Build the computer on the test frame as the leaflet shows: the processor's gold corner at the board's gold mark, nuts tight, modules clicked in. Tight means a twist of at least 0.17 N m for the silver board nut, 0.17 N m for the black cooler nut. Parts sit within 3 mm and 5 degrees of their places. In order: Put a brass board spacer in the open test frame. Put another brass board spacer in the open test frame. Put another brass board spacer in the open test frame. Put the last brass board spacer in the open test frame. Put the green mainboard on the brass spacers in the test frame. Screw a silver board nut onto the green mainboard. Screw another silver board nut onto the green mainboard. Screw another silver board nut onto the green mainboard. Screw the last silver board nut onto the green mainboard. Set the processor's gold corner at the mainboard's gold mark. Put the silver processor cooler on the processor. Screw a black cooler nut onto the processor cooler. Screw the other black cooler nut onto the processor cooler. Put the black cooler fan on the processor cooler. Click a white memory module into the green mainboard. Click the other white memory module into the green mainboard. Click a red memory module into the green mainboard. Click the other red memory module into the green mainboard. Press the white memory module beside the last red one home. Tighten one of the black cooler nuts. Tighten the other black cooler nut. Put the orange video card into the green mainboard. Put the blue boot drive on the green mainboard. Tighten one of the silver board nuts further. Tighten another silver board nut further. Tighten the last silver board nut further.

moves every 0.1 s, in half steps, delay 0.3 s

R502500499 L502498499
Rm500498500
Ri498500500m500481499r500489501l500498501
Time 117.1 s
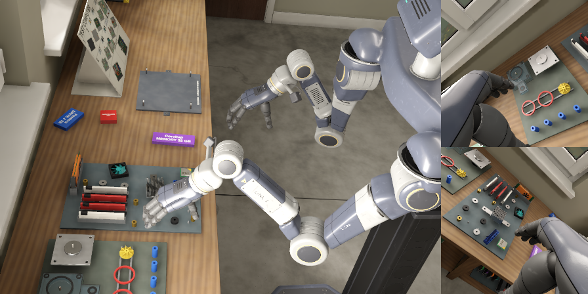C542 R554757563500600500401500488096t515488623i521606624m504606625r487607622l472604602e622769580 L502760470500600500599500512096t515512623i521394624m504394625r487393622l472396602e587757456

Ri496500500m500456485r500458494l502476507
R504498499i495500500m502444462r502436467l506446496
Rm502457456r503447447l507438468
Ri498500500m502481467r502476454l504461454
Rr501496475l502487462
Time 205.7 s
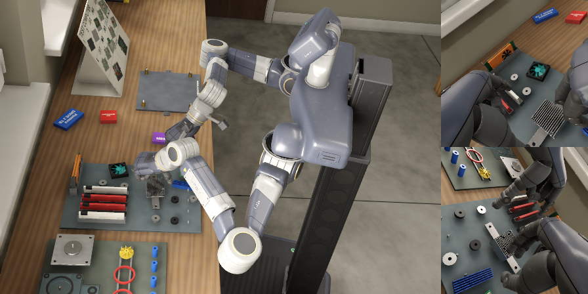C542 R504794558500600500419500441028t515526624i523568625m506568625r490541566l479539560e526755652 L484793538508597524595500468072t515512623i515395624m506456574r490460566l479461560e545766452

hold
hold
R502498503
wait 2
R501500502
hold
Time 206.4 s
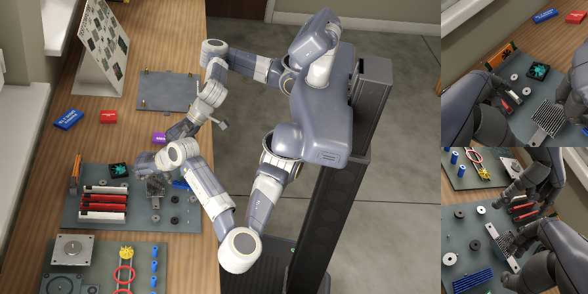C542 R504794559500600500419500441028t515526624i523568625m506568625r490541566l479539560e526755652 L484793538508597524595500468072t515512623i515395624m506456574r490460566l479461560e545766452

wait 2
B499504502
B498513505
B496525510
B493536514
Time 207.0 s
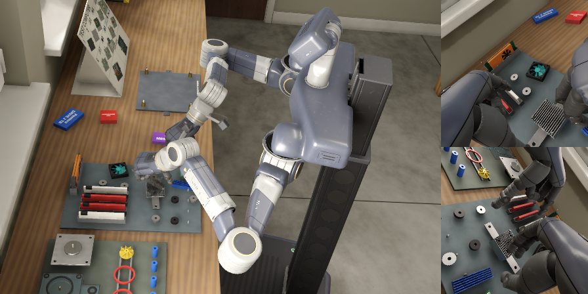C542 R504795558500600500419500441028t515526624i523568625m506568625r490541566l479539560e526756652 L484793537508597524595500468072t515512623i515395624m506456574r490460566l479461560e546766452

B491545518
B490552521
B489556523
B489558524
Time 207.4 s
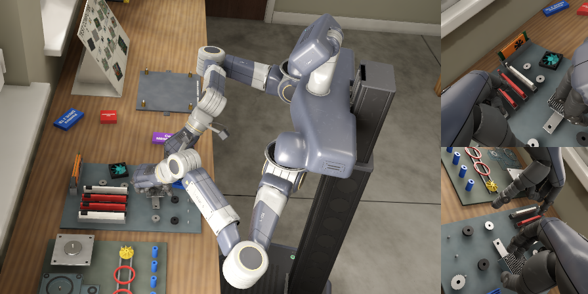C542 R504795539500600500422500438028t515525624i523568625m506568625r490541566l479539560e523756633 L486793517507597524596500472072t515512623i515395624m506456574r490460566l479461560e550766434

B489558524
B489556522
B490551520
R503498505 L503498505500500500500 B492543518
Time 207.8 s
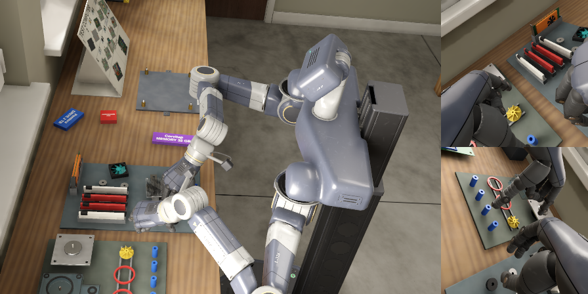C542 R506795505500600500427500432028t515526624i523568625m506568625r490541566l479539560e518756601 L490793482505597525598500479072t515512623i515395624m506456574r490460566l479461560e560766404

L502498506 B494534514
B496524510
B497513505
B499506503
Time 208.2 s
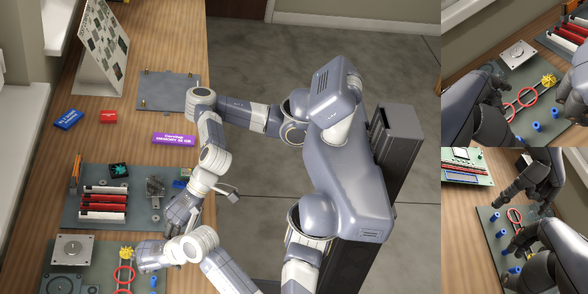C542 R510795479500600500430500428028t515526624i523568625m506568625r490541566l479539560e516756576 L495793455504597526599500485072t515512623i515395624m506456574r490460566l479461560e569766382

B500510504
B501521508
B500533513
B500543517
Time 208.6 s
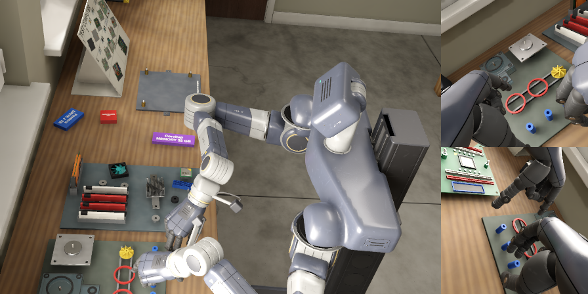C542 R511794474500600500431500427028t515525624i523568625m506568625r490541566l479539560e516756570 L496793450504597525599500486072t515512623i515395624m506456574r490460566l479461560e571766376

B500551520
B500555522
B499558524
B499558524
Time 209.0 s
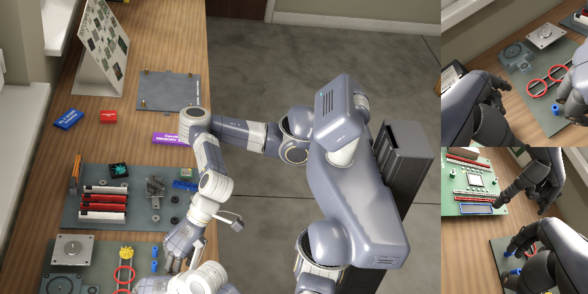C542 R512795450500600500435500424028t515525624i523568625m506568625r490541566l479539560e512756546 L498793425502597526600500491072t515512623i515395624m506456574r490460566l479461560e578766356

B500557523
B500553521
B500547519
B500539516
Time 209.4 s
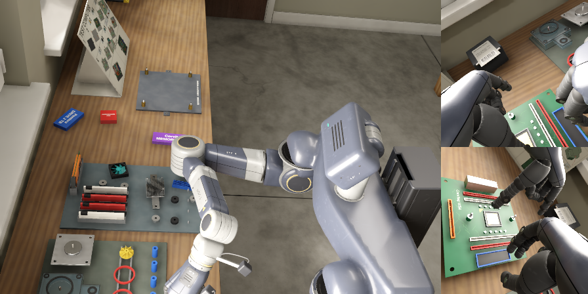C542 R517795417500600500441500419028t515525624i523568625m506568625r490541566l479539560e509756513 L504793391500597526600500498072t515512623i515395624m506456574r490460566l479461560e589766329

B500530512
B500519508
B500508504
hold
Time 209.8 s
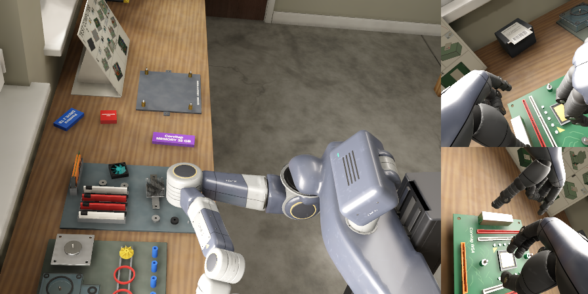C542 R521795394500600500445500416028t515525624i523568625m506568625r490541566l479539560e509756491 L510793368499597526600500503072t515512623i515395624m506456574r490460566l479461560e597766310

hold
hold
hold
hold
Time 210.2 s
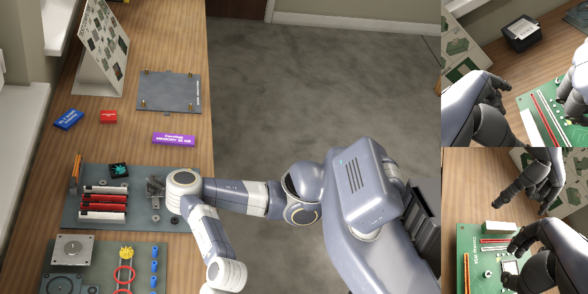C542 R521794393500600500446500416028t515525624i523568625m506568625r490541566l479539560e509756488 L511793366499597525600500504072t515512623i515395624m506456574r490460566l479461560e598766308

hold
hold
hold
hold
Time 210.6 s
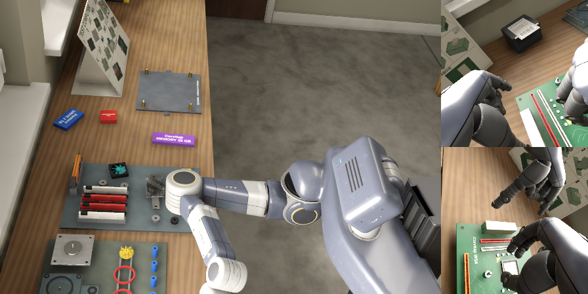C542 R521795392500600500446500416028t515525624i523568625m506568625r490541566l479539560e509756488 L511793365499597526600500504072t515512623i515395624m506456574r490460566l479461560e598766308

hold
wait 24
R502516503 L504516502
R503534505 L504534502
R502544506 L505544504
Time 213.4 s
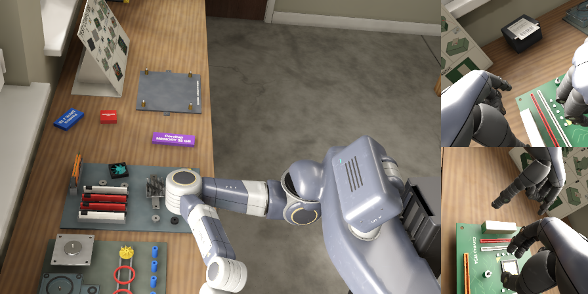C542 R521795392500600500446500416028t515525624i523568625m506568625r490541566l479539560e509756488 L511793365499597526600500504072t515512623i515395624m506456574r490460566l479461560e598766308

R502550506 L505550504500498500500
R502552506e504526509 L503550505e512526507
R502548506e504524509 L504548502
R502542503e503522508 L504542502
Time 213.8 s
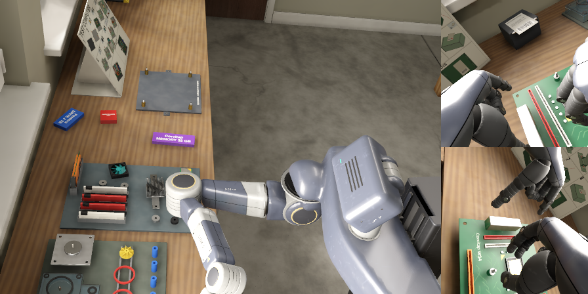C542 R521802392500600500446500416028t515525624i523568625m506568625r490541566l479539560e509762489 L511801366499597526600500504072t515512623i515395624m506456574r490460566l479461560e601772309

R501536502 L501536502
R501528502 L501528502
R501522502 L501520502
L501512502
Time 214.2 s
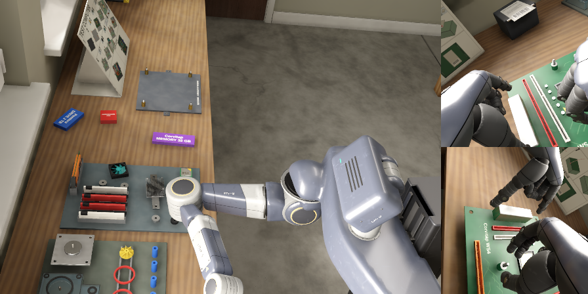C542 R522813393500600500446500416028t515525624i523568625m506568625r490541566l479539560e510766490 L512812366499597526600500505072t515512623i515395624m506456574r490460566l479461560e603777311

hold
R502498503
hold
hold
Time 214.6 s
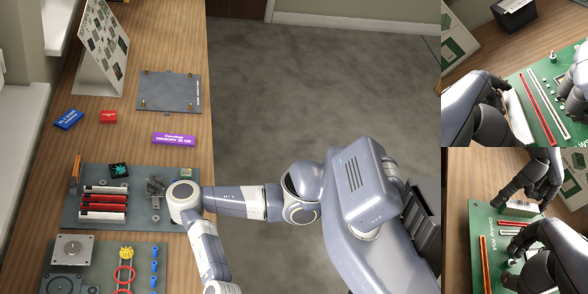C542 R521817393500600500446500416028t515525624i523568625m506568625r490541566l479539560e511768490 L512816366499597526600500505072t515512623i515395624m506456574r490460566l479461560e604779311

R501500502
Rt500505500i500496500m500496500 Lt500495502i500510502
hold
Rt500505500i500496500m500496500 Lt500496501i500509501
Rt500504500i500496500m500495500 Lt500497501i500502501
Rt500504500i500496500 Lt500487503i500510502m500500498r500500498l500500499
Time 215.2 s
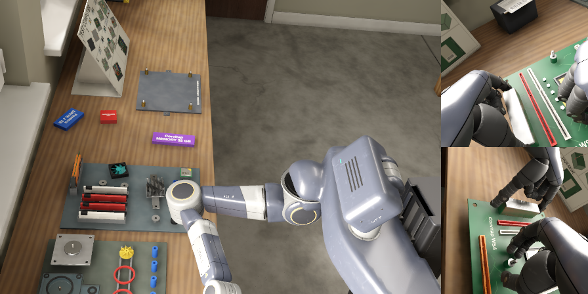C542 R522817393500600500446500416022t515529624i523566625m506566625r490541566l479539560e511768491 L512816366499597526600500505065t515509624i515401625m506456574r490460566l479461560e604779311

Rt500504500i500496500m500495500 Lt500477503i501520502m500500497r500500497l501500497
Rt500504500i500495500m500495500 Lt500471503i501527501
Rt500505500i500496500m500495500 Li501527501m500500497r500500497
Rt500499500i500495500m500495500 Lt500475502m500500497r500500497l501500497
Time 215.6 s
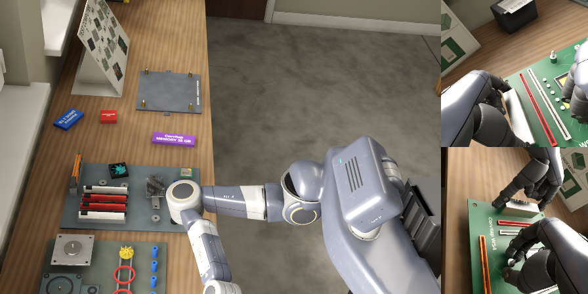C542 R522817393500600500446500416013t515533624i523561625m506561625r490541566l479539560e511768491 L512816366499597526600500505062t515507625i515403626m506456573r490460565l479461558e604779311

Ri500495500m500495500 Li501526501m500500497
Rt500504499i500499500m500499500 Lm500500497r500500497
Rt501515496i499496498m500497498r500500499l500500498 Lm501500497r500500497l500500498
Rt502524491i498493496m499493495r500500497
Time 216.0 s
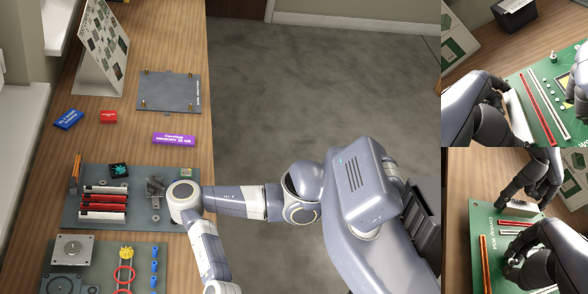C542 R522817393500600500446500416008t515533625i524557626m506555626r490541566l479539560e511768491 L512816366499597526600500505059t515504625i515404626m506456569r490460561l479461555e604779311

Rt502526489i498490495m499490494l501500497 Lt501476502m500500497r500499497l500499498
Rt502524490i498489495r500500497
Ri498488495r500500497l501501498
Rl501500498 Lm500499498r499499499l500499499
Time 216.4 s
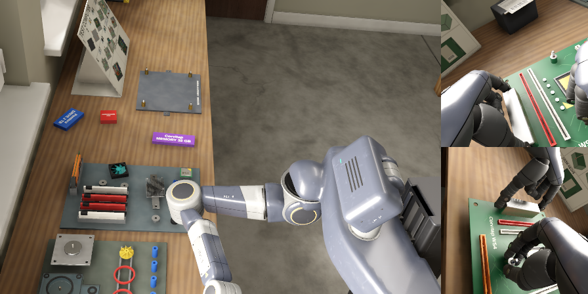C542 R522817393500600500446500416003t516538624i524557625m506554624r490541563l479539557e511768491 L511816366498597526600500505059t515504625i515404625m506456565r490460558l479460552e604779311

Rr500500497l500500498
hold
R501494502m500493496r499500497l500500498 L502496503r500499499l500499499
R501484502 L502486503
R501472502i497488495r500501498l500501498 L502472503
R501460502 L503462505
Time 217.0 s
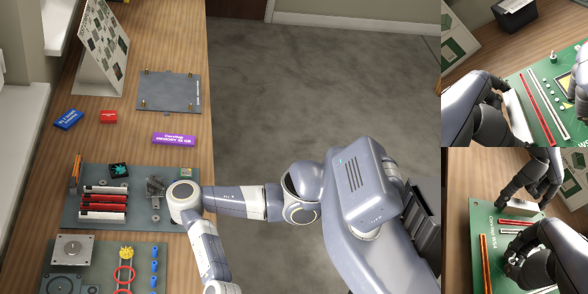C542 R522817393500600500446500416002t516538624i524557625m506553624r490540559l479540554e511768491 L512816366498597526600500505060t515504625i515404625m506455563r490459557l478459551e604779311

R500452507500496500500e496472505 L504454509498498501500
R496446515r499501499l500501499e496464515 L502448518498496501500
R492444527498496501500 L497448528500496500500e462464490
R489452541498494501500 L493454543500496500500
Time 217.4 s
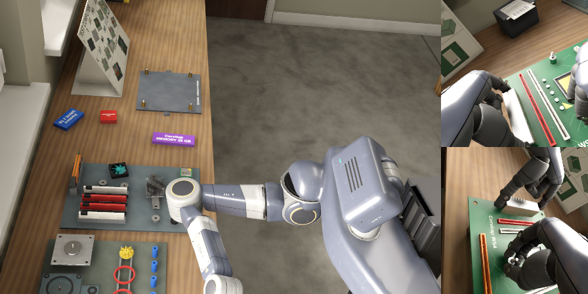C542 R522810394500600500447501415002t516538624i524557625m506553624r491541557l479541552e510764491 L512808366499597525600500506060t515504625i514404625m506455563r490458556l478458551e602775310

R485462553i497487495m499493497r500501499 L489464555501496502500
R482474560500496500500 L486476562501496502500
R480484564500494500500 L486486565499496503500
R480490564500494500500e525502573 L486494565498496501500
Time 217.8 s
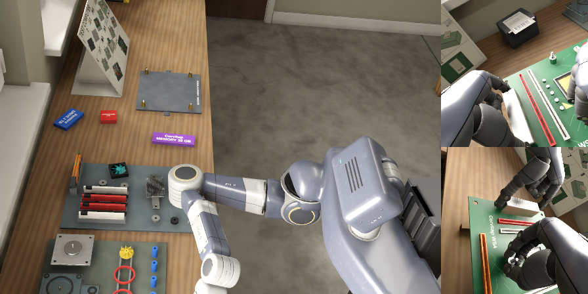C542 R519800402500600500449500414002t516538624i524557625m506553624r490542556l478541552e511760501 L510799374498597526600499509060t515504625i514404625m506455563r490458556l478458551e591769309

R480494564500496500500e529502572 L487498567500496500500
R480496564500496500500e533508571 L487498567501496502500
R480498564500494500500e537512566 L486500565499496503500
R482496560e537510559 L486500562499496503500
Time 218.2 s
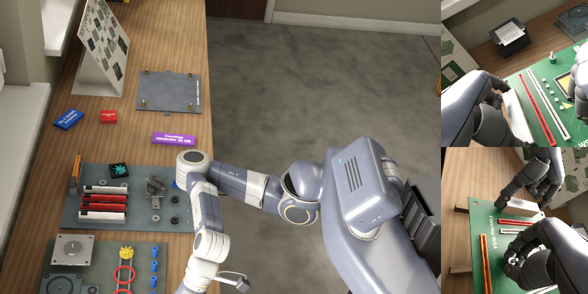C542 R514798416500600500452500412002t515538624i524556625m505553624r490543556l478541551e516760516 L506797388498597525599499513060t515504625i514404625m506455563r490458556l478458551e574766313

R483496554498496501500e538512549 L487498557501496502500
R487496545e533510538 L491498547
R492496534500498500500e524506529 L494498538500498500500
R497496517 L499500520
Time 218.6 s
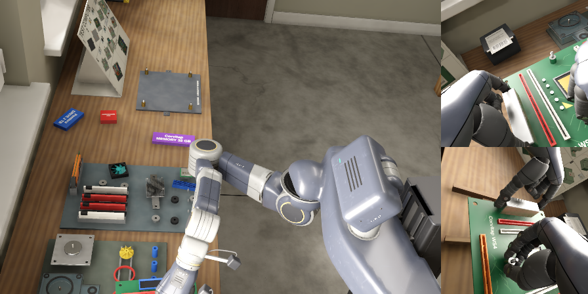C542 R510799430500600500455500411002t515538624i524556625m505553624r490543556l478541551e525763530 L503797401496597525599500516060t515504625i514404625m506455563r490458556l478458551e559764320

L502500506499500503500
hold
hold
L501498502 B500499500
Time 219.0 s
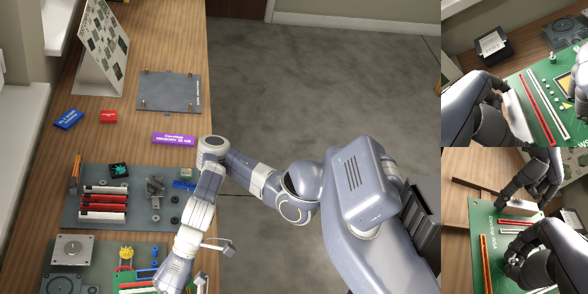C542 R508799435500600500456500410002t515538624i524556625m505553624r490543556l478541551e528764534 L502797406496597525598499518060t515504625i514404625m506455563r490458556l478458551e554763324

Lt500477502i502527501r500499500 B500494500
B499486499
B498478499
B497469498
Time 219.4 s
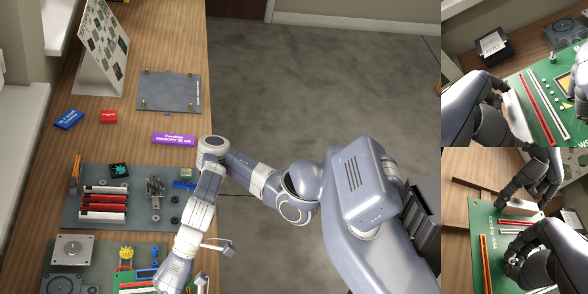C542 R508798435500600500456500410002t515538624i524556625m505553624r490543556l478541551e528764535 L502797406496597525598500518060t515504625i514404625m506455563r490458556l478458551e554763325

B496461498
B496455498
B496449498
B495444497
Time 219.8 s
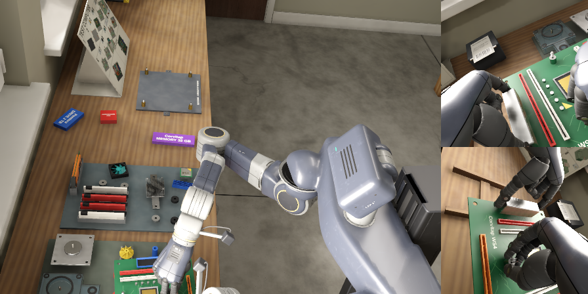C542 R507798449500600500455500410002t515538624i524556625m505553624r490543556l478541551e528764549 L501797420496597525599500517060t514504625i514404625m506455563r490457556l478458551e552763338

B495440496
B495436496
B494433497
B494432497
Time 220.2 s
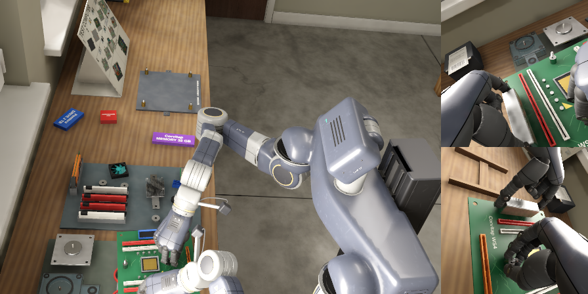C542 R505799474500600500455500411002t515538624i524556625m505553624r490543556l478541551e526764574 L498797446496597525599500516060t514504625i514404625m506455563r490457556l478458551e550763364

B494432496
B494433496
B495435497
Rt502523490i497486494m501494497 B495438497
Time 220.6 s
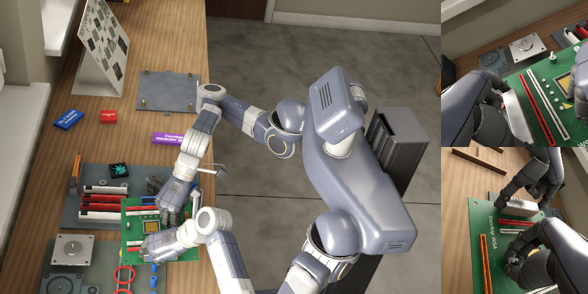C542 R504798506500600500454500411002t515538624i524556625m505553624r490543556l478541551e526764605 L496797478497597525599500515060t514504625i514404625m506455563r490457556l478458551e546763395

B495442497
B495447497
B496453497
Rt501523490m499495497 B496460498
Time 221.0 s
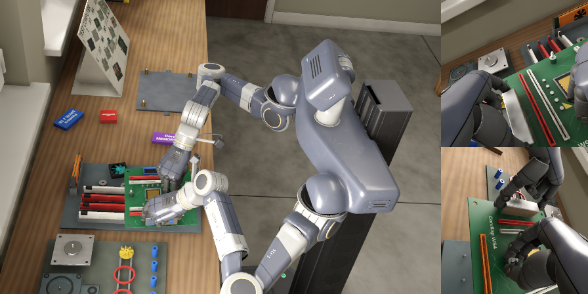C542 R502799536500600500453500412002t516537624i524557625m506553624r490543556l478541551e525764634 L494797507497597525599500514060t514504625i514404625m506455563r490457556l478458551e544763423

L502500496 B497467498
B498474499
B499482499
B499491500
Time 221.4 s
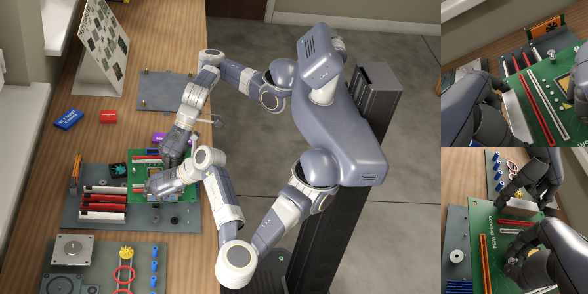C542 R501799555500600500452500412002t515538624i523556625m506553624r490543556l478541551e525764653 L493797527497597525599500513060t514504625i514404625m506455563r490457556l478458551e542763442

B500496500
B500493499
B500484499
B499475498
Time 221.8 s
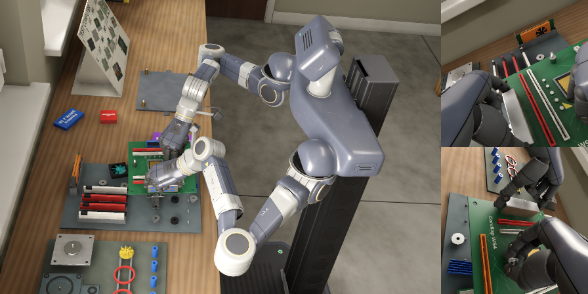C542 R501799561500600500452500412002t515538624i523556625m505553624r490543556l478541551e525764659 L493797532497597525599500513060t514504625i514404625m506455563r490457556l478458551e542763448

B499466497
B499459497
B499453497
B498448496
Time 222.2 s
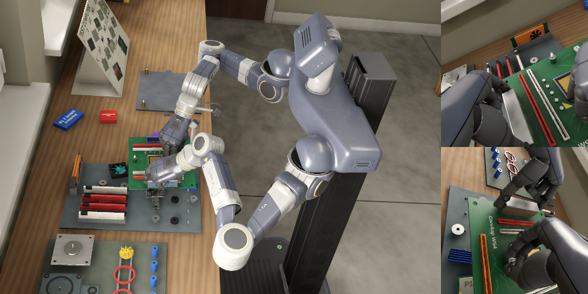C542 R500799571500600500451500413002t515538624i523556625m505553624r490543556l478541551e525764670 L492797542497597525599500513060t514504625i514404625m506455563r490457556l478458551e540763459

B498443496
B498438495
B499435495
B498433495
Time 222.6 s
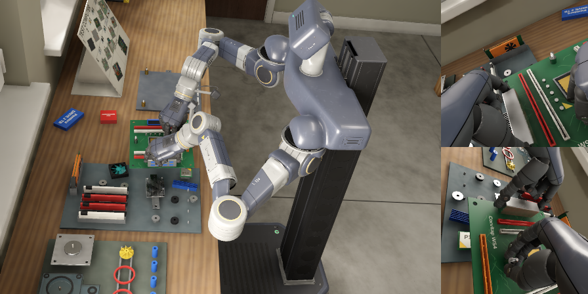C542 R498799595500600500450500413002t515538624i523556625m505553624r490543556l478541551e524764693 L490797567497597525599500512060t514504625i514404625m506455563r490457556l478458551e537763482

B498432495
B498432495
B498434495
B498436495
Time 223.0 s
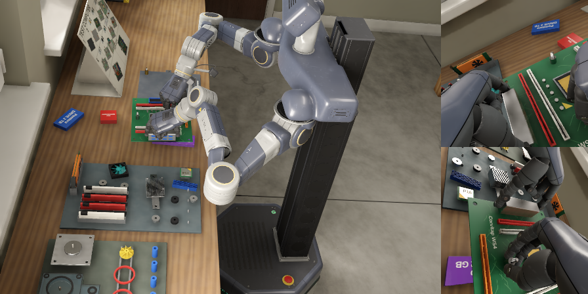C542 R496799627500600500449500414002t515538624i523556625m505553624r490543556l478541551e523764725 L487797599498597525599500510060t514504625i514404625m506455563r490457556l478458551e533763513

B498439495
B499443495
B499448496
B499454497
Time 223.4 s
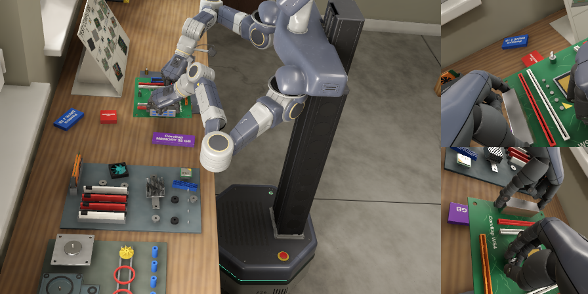C542 R495799658500600500448500415002t515538624i523556625m505553624r490543556l478541551e523764755 L485797630498597525600500508060t514504625i514404625m506455563r490457556l478458551e530763543

B499461497
B499468497
B499476498
B499484499
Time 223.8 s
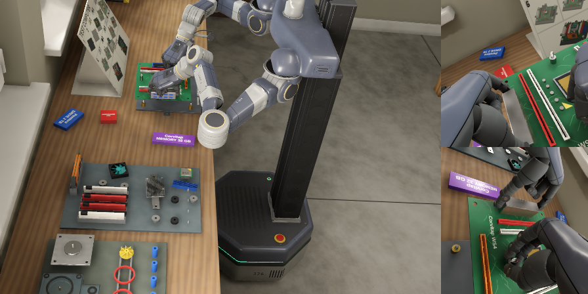C542 R494799680500600500447500415002t515538624i523556625m505553624r490543556l478541551e523764777 L484797652499597525600500507060t514504625i514404625m506455563r490457556l478458551e528763565

B500493500
hold
hold
Rt501523490i497485493m501495498
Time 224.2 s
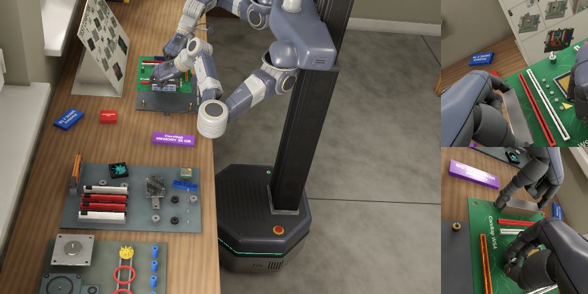C542 R494799688500600500446500416002t515538624i523556625m505553624r490543556l478541551e523764785 L484797660499597525600500507060t514504625i514404625m506455563r490457556l478458551e527763573

hold
hold
hold
Rm500496498
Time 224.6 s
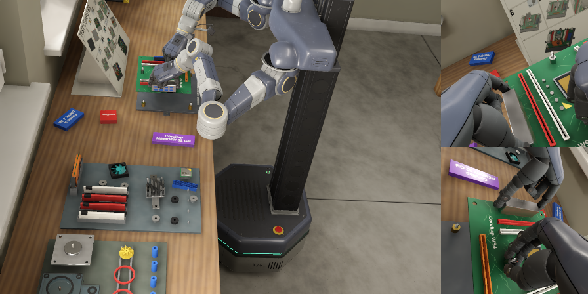C542 R493799687500600500447500416002t515538624i523557625m506553624r490543556l478541551e523764784 L484797659499597525600499507060t514504625i514404625m506455563r490457556l478458551e527763573

hold
hold
R507508503 L508510504
R512518507 L511522509502502503500
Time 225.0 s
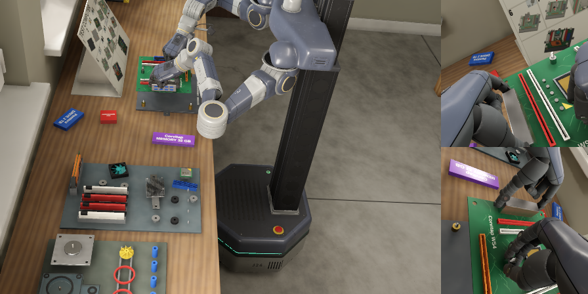C542 R493799687500600500447500416002t516538624i523557625m506553624r490543556l478541551e524764784 L484797660499597525600499507060t514504625i514404625m506455563r490457556l478458551e527763573

R516526509499500503500 L515528512
R517528508 L516532513501502504500t500478502i503528501
R517528508501500502500 L515532512
R512526507501502502500 L513530508
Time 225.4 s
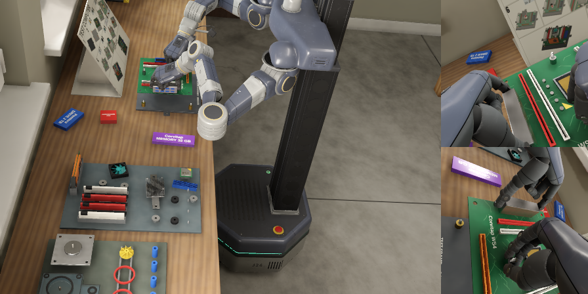C542 R495803689499600500446500416002t516538624i523557625m506553624r490543556l478541551e526767786 L485801661498596526600500506060t514504625i514404625m506455563r490457556l478458551e527766573

R506522501 L508526504e503510501
R502516499 L504520502
R502508499
L503504501
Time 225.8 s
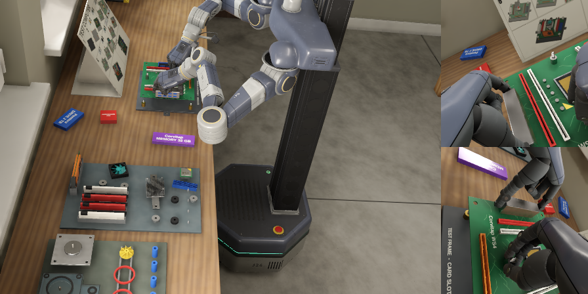C542 R498809691498600501446500416002t516537624i523557625m506553624r490543556l478541551e529771788 L487808663498597526600501506060t514504625i515404626m506455563r490457556l478458551e528770574

hold
L503500501
hold
R501502497 L503504501502502503500
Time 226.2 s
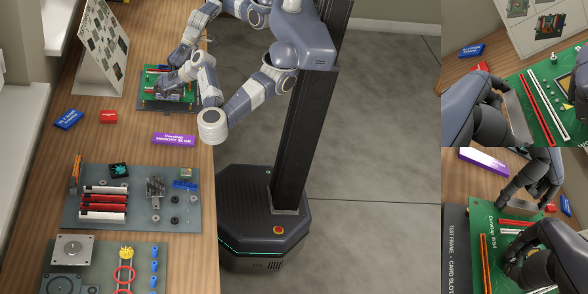C542 R498811691498600501446500416002t516538624i523557625m506553624r490543556l478541551e530772788 L487809663497597526600501506060t514505625i515404626m506455563r490457556l478458551e528770574

R499506498 L504508502t502478502
R500508500499498503500 L504510502499500503500
R502506499 L504510502
R502506499e499498498 L504512502
R501508497 L501512502
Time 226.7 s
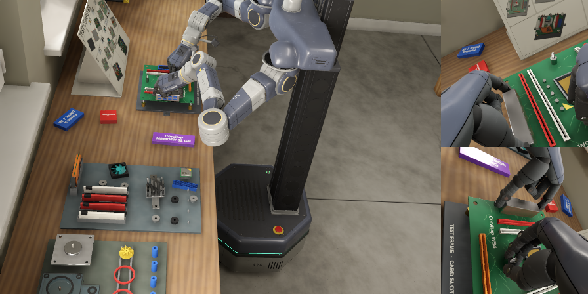C542 R497812691498600501446500416002t516537624i523557625m506553624r490543556l478541551e531773788 L488811663497596527600502506060t515504625i515404626m506455563r490457556l478458551e529772574

R501508497 L501510502
R501508497t500523491m500497499 L503510501
R501508497 L503510501
R501506497 L504510502
